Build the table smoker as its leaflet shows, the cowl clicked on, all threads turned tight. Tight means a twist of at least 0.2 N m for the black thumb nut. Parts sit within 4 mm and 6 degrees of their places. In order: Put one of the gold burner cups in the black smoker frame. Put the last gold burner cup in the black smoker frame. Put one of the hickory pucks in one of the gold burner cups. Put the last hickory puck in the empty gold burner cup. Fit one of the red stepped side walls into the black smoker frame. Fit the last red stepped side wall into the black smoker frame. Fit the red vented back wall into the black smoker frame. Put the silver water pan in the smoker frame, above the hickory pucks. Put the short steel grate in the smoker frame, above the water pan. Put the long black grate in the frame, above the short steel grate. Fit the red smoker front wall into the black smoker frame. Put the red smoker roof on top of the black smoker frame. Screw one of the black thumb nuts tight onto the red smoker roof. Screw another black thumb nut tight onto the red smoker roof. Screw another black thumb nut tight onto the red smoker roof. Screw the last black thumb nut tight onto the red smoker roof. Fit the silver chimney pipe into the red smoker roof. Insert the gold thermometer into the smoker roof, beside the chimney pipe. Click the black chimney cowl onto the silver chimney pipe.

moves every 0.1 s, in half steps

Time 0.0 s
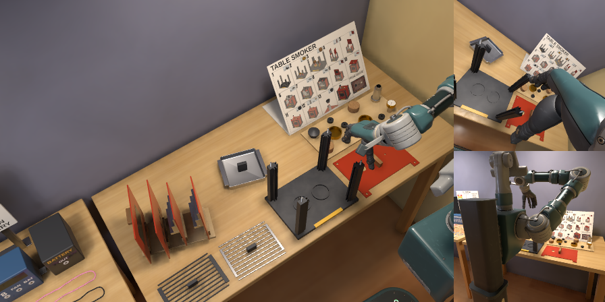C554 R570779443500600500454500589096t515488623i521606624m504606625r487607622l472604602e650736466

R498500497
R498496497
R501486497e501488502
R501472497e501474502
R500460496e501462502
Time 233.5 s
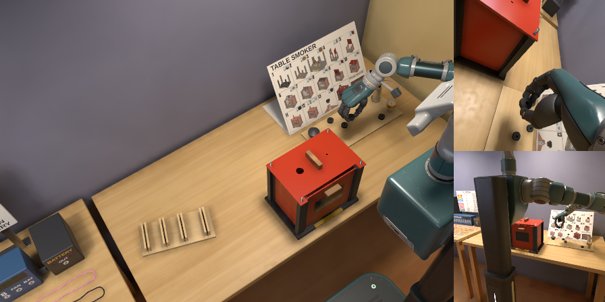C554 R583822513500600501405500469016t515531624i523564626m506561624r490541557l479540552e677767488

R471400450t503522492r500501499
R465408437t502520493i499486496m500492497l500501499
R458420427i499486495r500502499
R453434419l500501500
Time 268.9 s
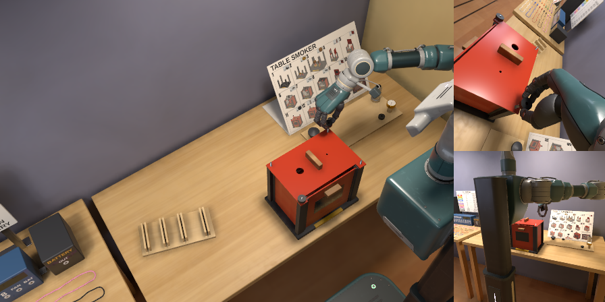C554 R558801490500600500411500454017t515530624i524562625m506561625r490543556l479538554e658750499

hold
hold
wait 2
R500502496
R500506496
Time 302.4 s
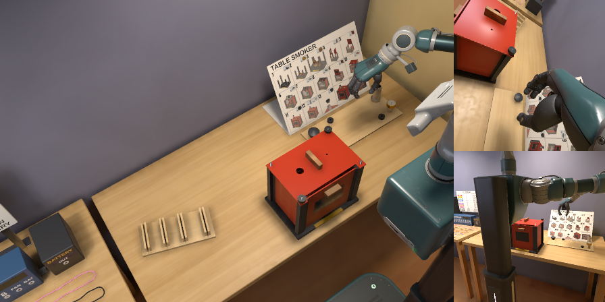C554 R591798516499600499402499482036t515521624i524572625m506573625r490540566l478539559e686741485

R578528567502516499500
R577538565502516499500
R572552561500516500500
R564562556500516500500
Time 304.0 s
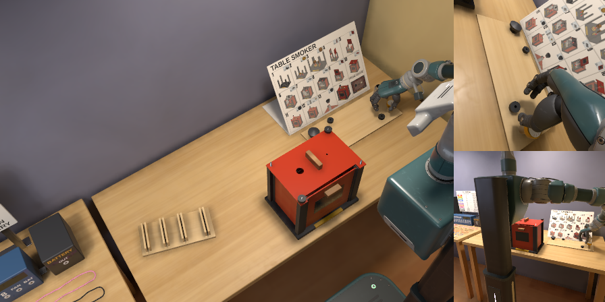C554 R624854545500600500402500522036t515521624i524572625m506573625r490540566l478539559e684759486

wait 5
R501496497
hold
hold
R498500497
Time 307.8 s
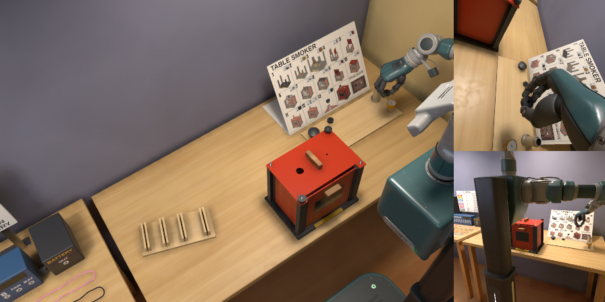C554 R618816531500600501400500491013t516535623i525564625m504563624r490541556l478542551e695750478

R458438415497480499500t501530485r500502499
R456450409497480499500
R453462404500478500500i497487495e503490493
R452470402500478500500e501492497
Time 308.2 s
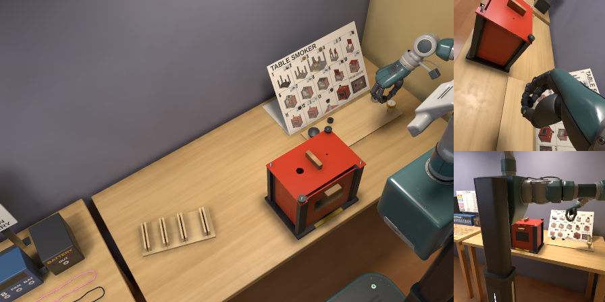C554 R608805513500600501403500476012t515535623i524560624m504564624r490543556l478542551e697749475

R450482399498480501500e495494503
R449490397497480499500t502529486m502483492e491496508
R449494397500480500500
R450498399500480500500
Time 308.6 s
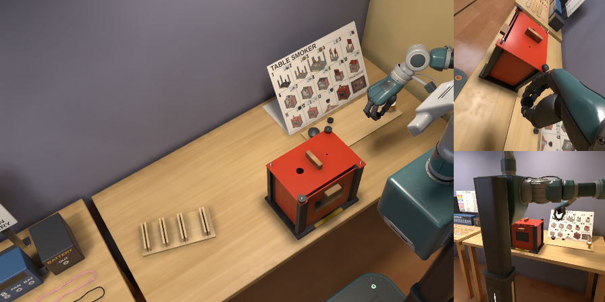C554 R598802493500600501407501462013t515535623i524561624m506565625r490543556l478542551e695747478

R451500396498480501500t502528487
R451500396498478501500
R452498398500478500500e456492535
R452500402500480500500e451486538
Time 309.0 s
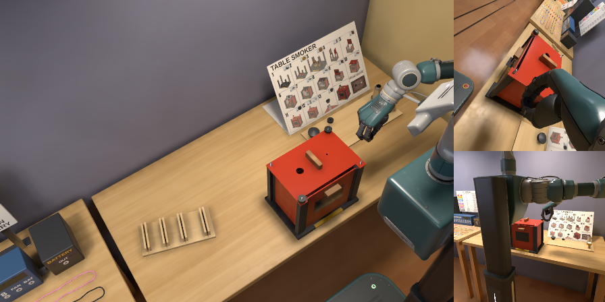C554 R588802472500600501414501449013t513535623i524561624m507565625r490543556l478542551e687746485

R457500414498484501500t504527488i497488496
R466500427498486501500
R476498447500490500500
R485498465500494500500
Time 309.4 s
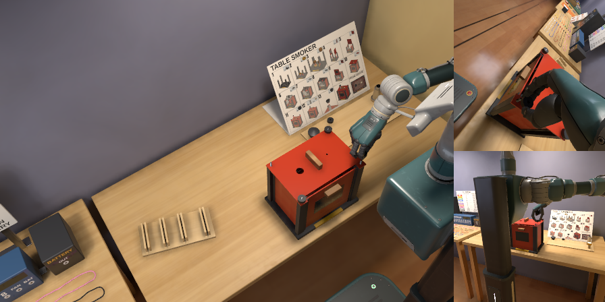C554 R580802457500600501420501440013t513535623i524561624m507565625r490543556l478542551e675745491

R493500481
R497500492498498501500t504526488i498488495m499483492
hold
hold
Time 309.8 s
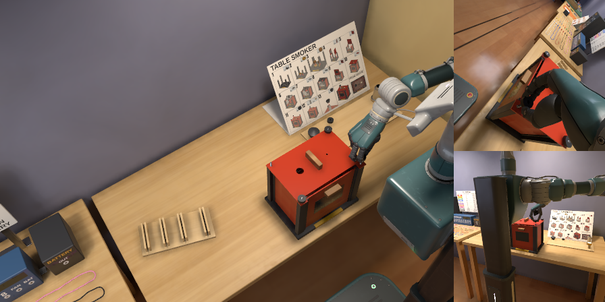C554 R579802455500600500421500439013t514534623i524561624m507565625r490543556l478542551e674745492

Rt504528487m499482491
Rt504529486i497487495
hold
R498502497t504530486m499481491
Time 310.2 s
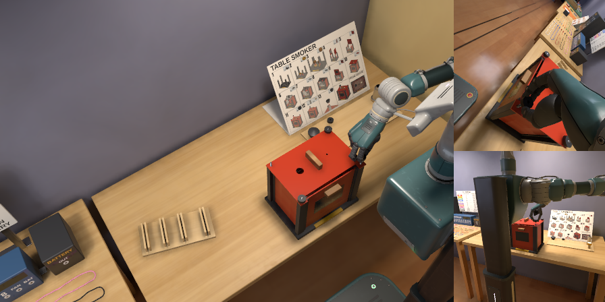C554 R579802455500600500421500439013t514534623i524561624m506564624r490543556l478542551e674745492

hold
hold
hold
Rt504531485i498486494l501497503
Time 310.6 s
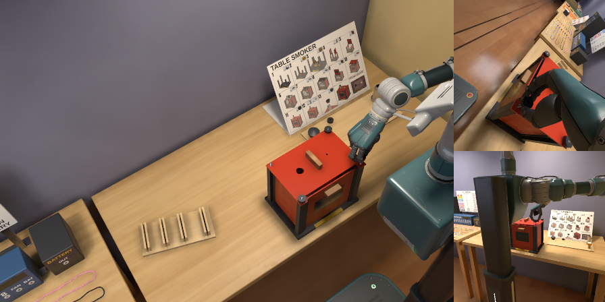C554 R579802455500600500421500439013t515534623i523561624m506564624r490543556l478542551e674745492

hold
Rl502497503
hold
hold
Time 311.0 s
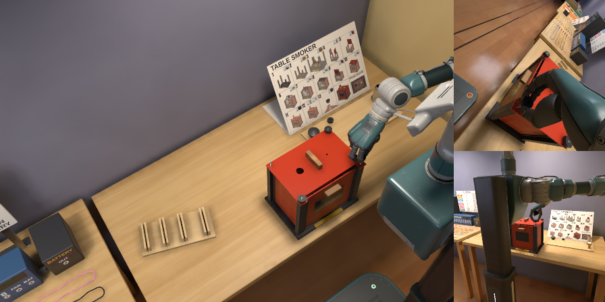C554 R579802455500600500421500439014t515534623i525562624m506564624r490543556l480538554e674745492

hold
hold
hold
hold
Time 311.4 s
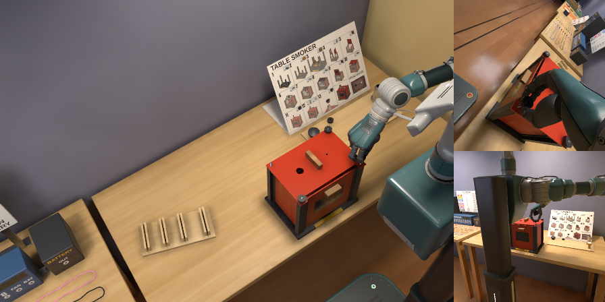C554 R579802455500600500421500439014t515534623i525563624m506564624r490543556l480538554e674745492

R501502497
R503504498
R503508498
R501508497
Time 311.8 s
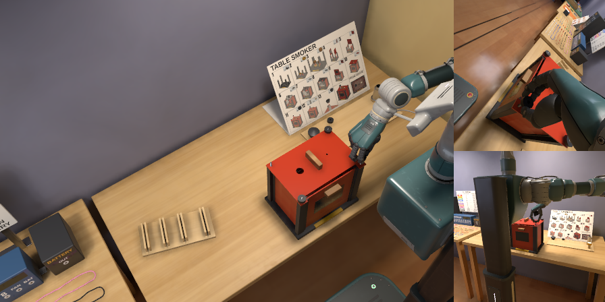C554 R579803455500600500421500439014t515534623i525563624m506564624r490543556l480538554e674745492

R498510497
R498510497
R500512496
R501512497
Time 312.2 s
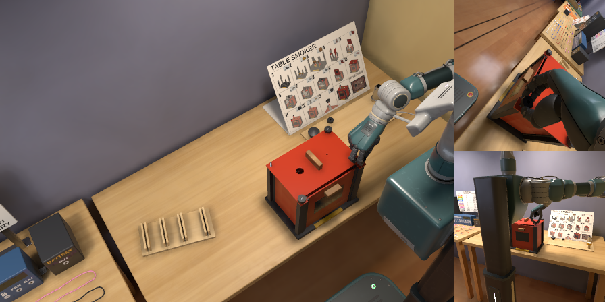C554 R579806455500600500421500439014t515534623i525563624m506564624r490543556l480538554e674746492

R501510497
R498510497
R498508497
hold
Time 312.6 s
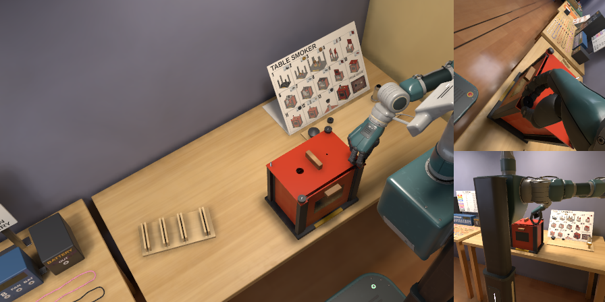C554 R579808455500600500421500439015t515534623i525563624m506564624r490543556l480538554e674747492

hold
R498496497t503524490i497488496m500486494l500500501
R495494496503500501500t501509497i499496499m500495498l500500501
R496494498t500499500i500501500m500501500l501500500
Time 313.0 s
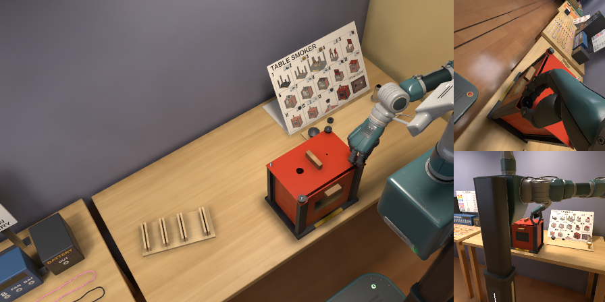C554 R579808455500600500421500439016t515533623i526564624m506564624r490543556l479538554e674747493

R498494501l501500500
R501496509t499499500i500502500m500502500
R501498516t500498500i500502500m500502500
R491500520500496500500m500502500
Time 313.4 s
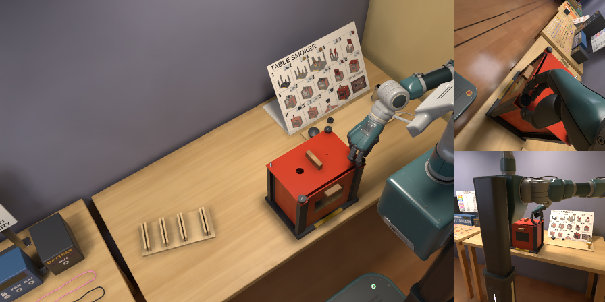C554 R579807458499600500421500438023t515531623i527571625m506567625r490543556l480538554e674747492

R480500517500494500500e479494508
R472502501499492498500i498495499m500499500
R477500482500490500500i498495499
R500500460500490500500t500497500i499498500r500499502l500500501
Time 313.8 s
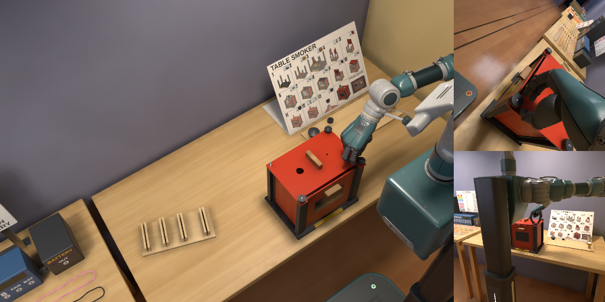C554 R575807457500600500425500433022t515530623i525567624m506567625r490543556l480538554e668746495

R528500447502490499500t500496500i499500500m501500500r500497503l500500503
R547500454500490500500t500497501i499500501r500498506
R548500472500490500500t506502500m500501500l500501503
R525498506500492500500t504504500l500500501
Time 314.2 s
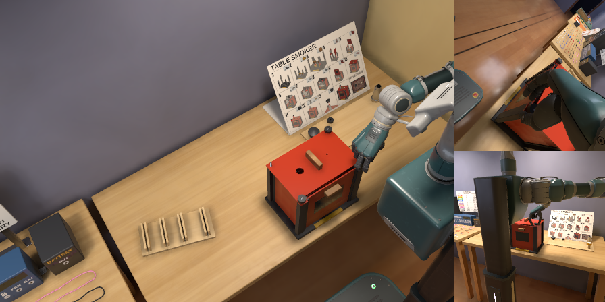C554 R583807451499600501430500428026t515526624i524567625m506567625r490541562l479538557e674747493

R495500534500492500500t501501500i500501500r500500502l500500501
R465502546500492500500m500501501r500500502l500500501e470494512
R446502542502490499500r500500502
R451502517502490499500m500494499r500500502l500501501
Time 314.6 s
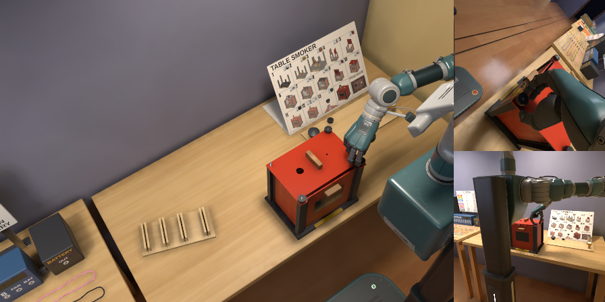C554 R576807459500600500435500424028t515526624i525570626m506569626r490541564l478538559e669746495

R471500488500492500500i498495499m500498499
R508498460500492500500i499498500r500500502
R537498450500492500500
R552500462501492502500
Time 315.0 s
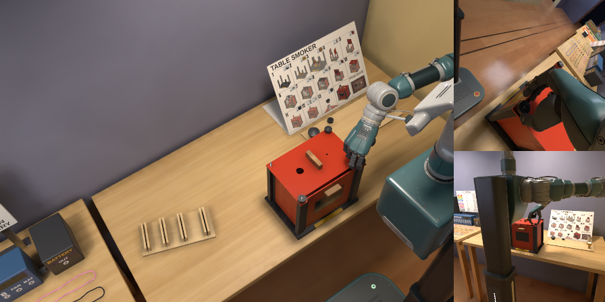C554 R579807452500600500440500420030t511522625i524567625m506567625r490541566l478539559e666747496

R550500482500490500500i500501500
R522500512500490500500
R489500535499490498500
R458500538499490498500e459494517
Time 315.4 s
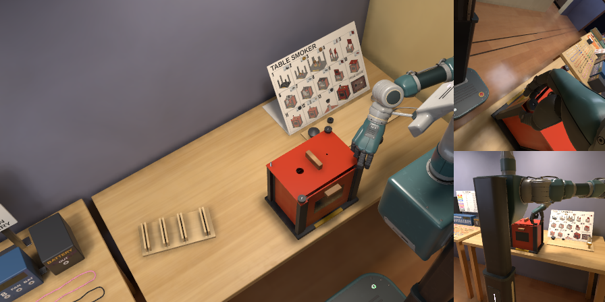C554 R582807455500600500446499416029t515526624i524568625m507573626r490541566l478539559e671748494

R439500531502492499500
R449502509502492499500m499494499
R473500484501492502500i499496499m500498500
R513498461501492502500m500500501
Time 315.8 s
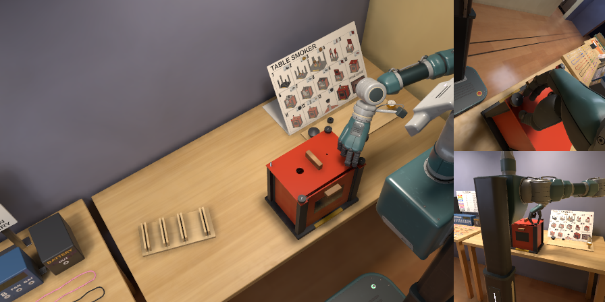C554 R574807456499600500451500413027t515526624i524568625m506567625r490541566l478539559e660747498

R545498455503492501500m500501500
R558500472500490500500
R551500491499490498500
R518500517500492500500
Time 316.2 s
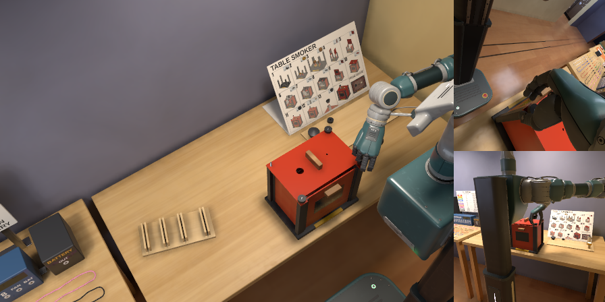C554 R584807452499600500457500410027t515526624i523568625m506568625r490541566l478539559e668748495

R483500532500492500500
R451500531499490498500e450496518
R435500520502490499500e430492523
R448502500502492499500m499494499e440494517
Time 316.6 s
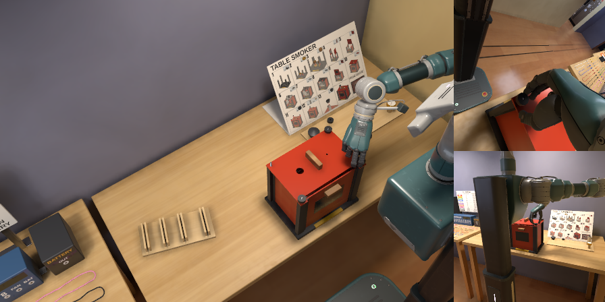C554 R575807458500600500464500407028t515526624i524570625m506569625r490541566l478539559e659747498

R477500479501492502500m500498500
R521500463500492500500i500499500
R551498465501492502500
R560500483500490500500
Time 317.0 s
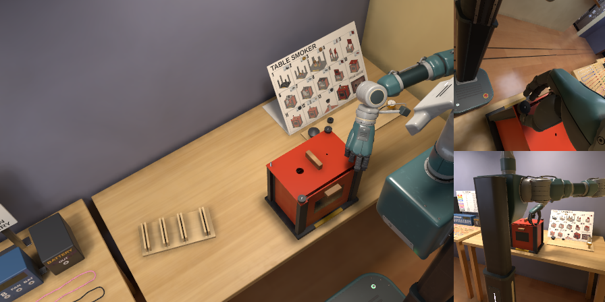C554 R580807453499600500469500405031t512522625i524568625m506567625r490541566l478539559e659747498

R551500498499490498500
R515500519500490500500
R476500529500492500500
R446500523502492499500
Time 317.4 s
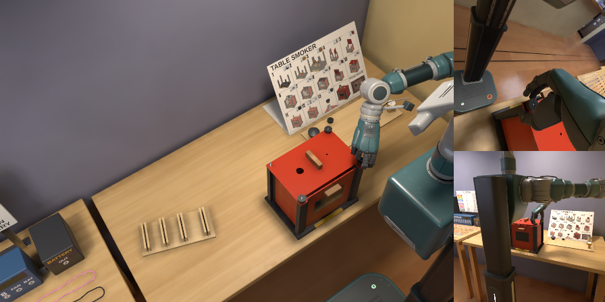C554 R582807456499600499476499403029t515526624i524568625m507572626r490541566l478539559e662748497

R434500511502492499500
R450500492502490499500
R479500475500490500500
R525500468501492502500
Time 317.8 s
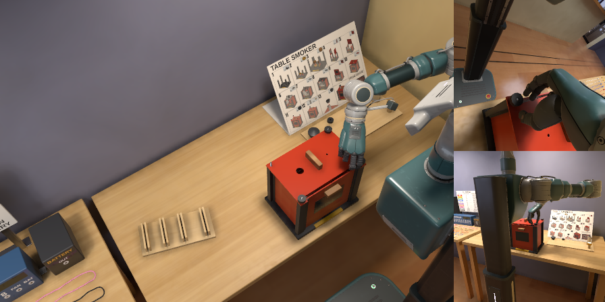C554 R574808454500600500483500401027t515526624i524568625m506568625r490541566l478539559e651749500

R556498472501492502500
R563498491500492500500
R550500508499490498500
R509500522500490500500
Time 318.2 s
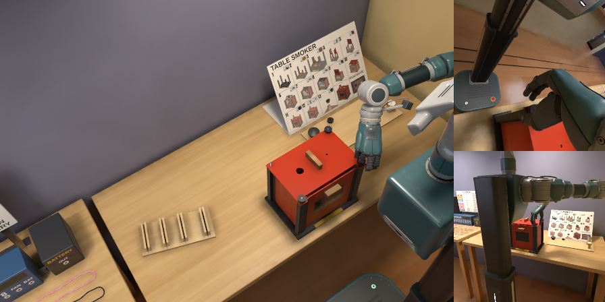C554 R585807454499600500489500401027t515526624i524568625m506568625r490541566l478539559e660749498

R471500525500490500500
R442500513501492497500
R433500500502492499500
R452502483501492502500
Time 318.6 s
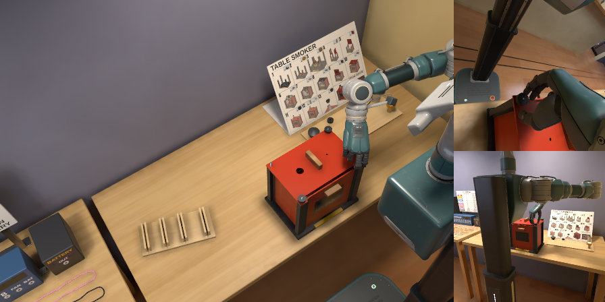C554 R574807456500600500496500400028t515526624i524570626m506568625r490541566l478539559e650750500

R478500473501492502500
R501500476
R503498486
R501500494500500500500
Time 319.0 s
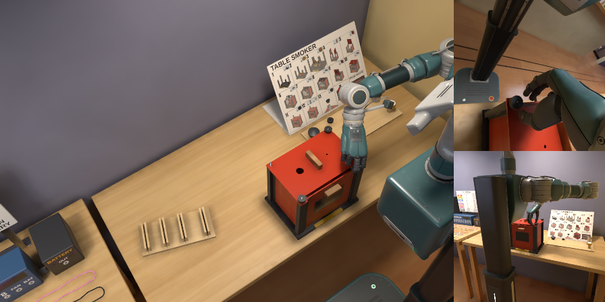C554 R574807453499600500499500400027t515526624i524568625m506568625r490541566l478539559e646751501

hold
R503500498
R527500494500496500500
R552500493500492500500
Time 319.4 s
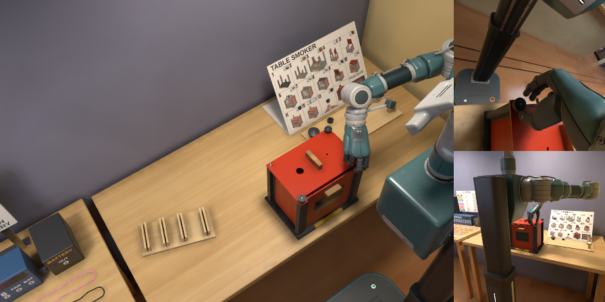C554 R577808453499600500501500400028t513525624i524568625m506568625r490541566l478539559e648751501

R560500505500490500500
R548500517499490498500
R508498523500490500500
R466500521502490499500
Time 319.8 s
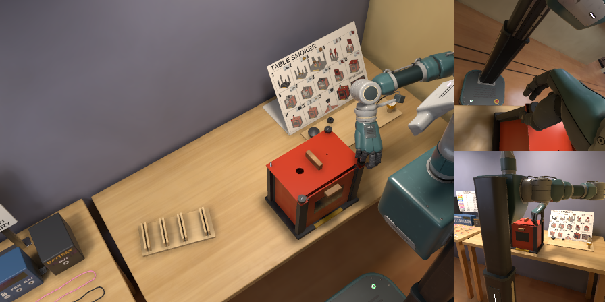C554 R583807457499600500508500400027t515526624i524568625m506568625r490541566l478539559e656751499

R439500505502490499500e432496512
R433500488502492499500e424494511
R454500477500492500500
R488500470501492502500i499495499
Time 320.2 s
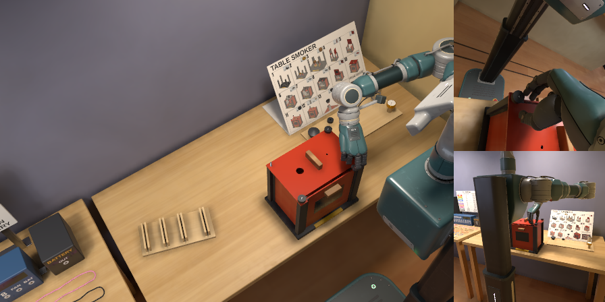C554 R573808454500600500515499401027t515526624i524568625m506568625r490541566l478539559e642751501

R533500477501492502500
R561498492501492502500
R560500512500492500500
R541500524499490498500
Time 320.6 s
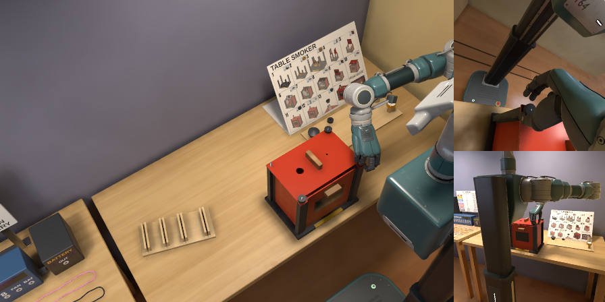C554 R584808455499600500521500402028t514525624i524567625m506568625r490541566l478539559e649751500

R502500525500490500500e497494499
R463500516502490499500
R440500495502492499500
R436500477500492500500i500501500
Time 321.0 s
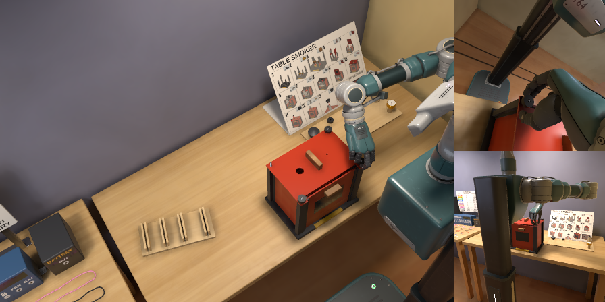C554 R577808456500600500528500404030t515526624i525571626m507571626r490541566l478539559e644751501

R459500469500492500500m499494498
R492500469500492500500i499495499
R536500482501492502500i500498500m500501500
R560500502501490502500m500501500e553494497
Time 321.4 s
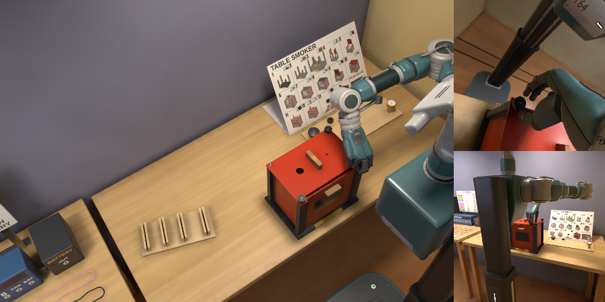C554 R577808452499600500534500406028t513525624i524568625m506568625r490541566l478539559e639752501

R557498523500490500500e554490496
R536500531499490498500
R496500524500492500500
R460500509502492499500
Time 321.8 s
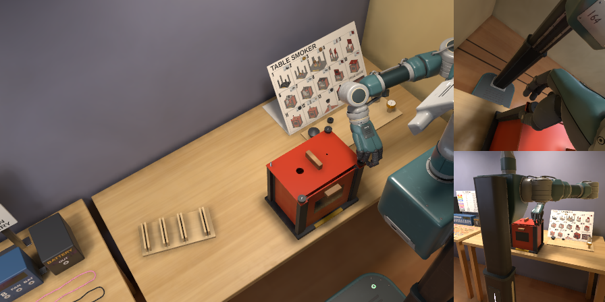C554 R582808458499600500540500408027t515526624i524567625m506569625r490541566l478539559e646751501

R441500485502490499500
R441500467500490500500m500497500
R465500463500492500500m500494499
R498500468501492502500i498495499m500498500
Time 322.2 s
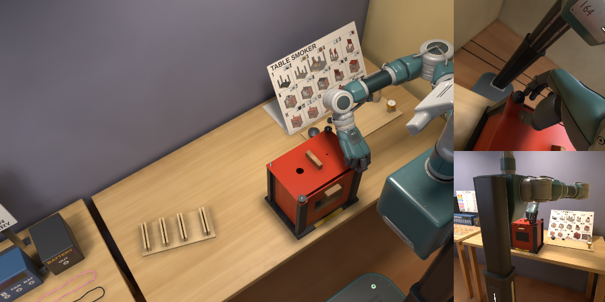C554 R573808453500600500546500411027t515526624i524568625m507568625r490541566l478539559e632752501

R537500488501492502500e526494500
R557500511501492502500e552488500
R551498532500492500500i500501500e554492499
R531500537499490498500
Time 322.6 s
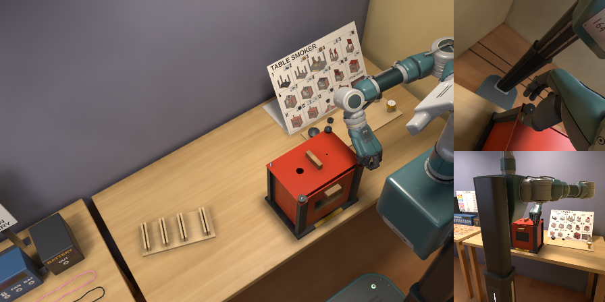C554 R583808456499600500552500415028t514525624i523568625m506568625r490541566l478539559e640750501

R493500526499490498500
R460500504502490499500
R443500474502490499500
R446500456503492501500
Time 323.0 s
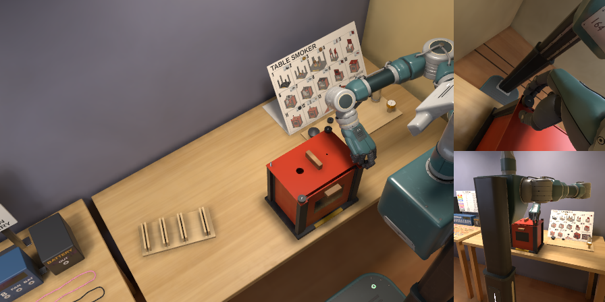C554 R577808456500600500558500419030t515526624i524572626m507571626r490541566l478539559e634751501

R472500456500492500500i500499500m499493498
R504500469500492500500i499495499m500498499
R537500495500492500500i500498500e530496502
R553500521501492502500m500501500e557490504
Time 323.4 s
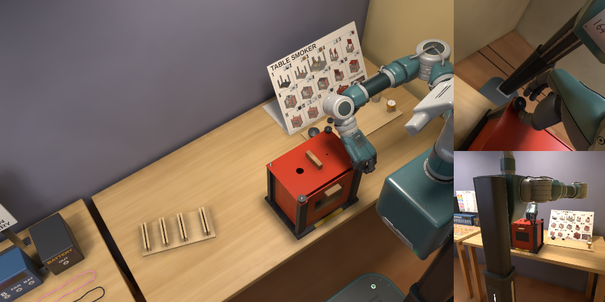C554 R578808452500600500563500422027t513525624i524568625m506567625r490541566l478539559e630751501

R544500539501490502500e550492501
R524500542499490498500
R488500522499492498500
R460502497502492499500
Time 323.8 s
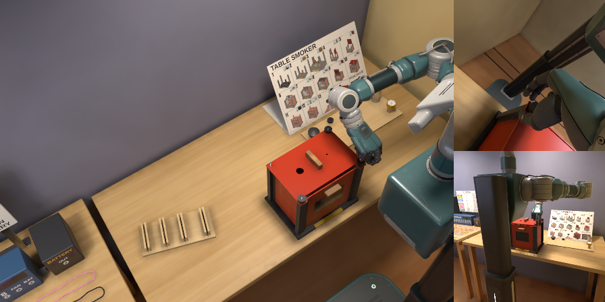C554 R581808459500600499568500426027t515526624i524568625m506568625r490541566l478539559e636751501

R449500468502490499500
R454498451501490502500
R479500452501492502500m499494499e459500495
R508500469501492502500e496494500
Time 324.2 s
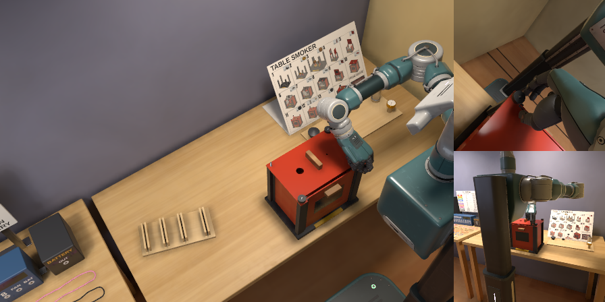C554 R575808451500600500573500432027t515526624i524568625m506568625r490541566l478539559e624751501

R536500501500492500500e531496504
R550498530500492500500e553498504
R536500546500490500500m500501500e547498503
R517500546500490500500e524494504
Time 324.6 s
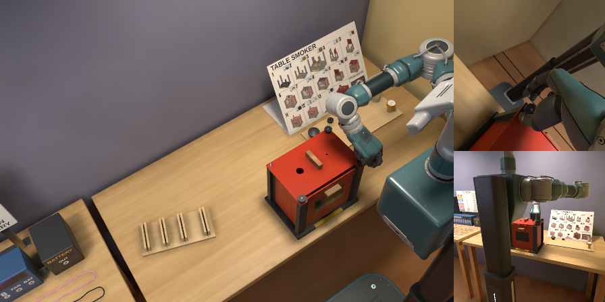C554 R582808458499600500577500437028t514525624i524568625m506568625r490541566l478539559e632750501

R484500520500490500500
R460498490502492499500
R453498459502490499500
R462500444500490500500m500497500
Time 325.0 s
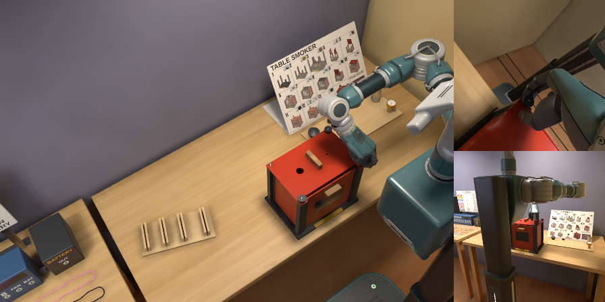C554 R576808455500600500582500442030t515526624i525571626m506571626r490541566l478539559e625750501

R488500451500492500500m500494499
R510500467500494500500
R518500484500496500500
hold
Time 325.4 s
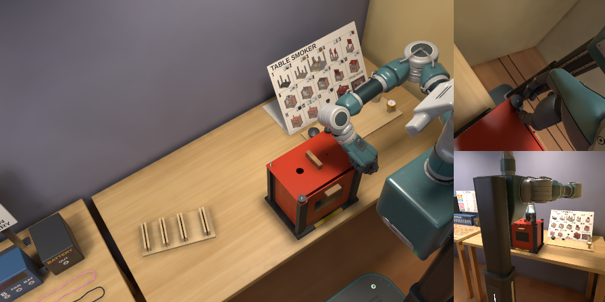C554 R577808449500600500584500446026t515526624i524568625m506567625r490541566l478539559e621751500

hold
Rm500501500
R500500500500498500500
R517500520500496500500
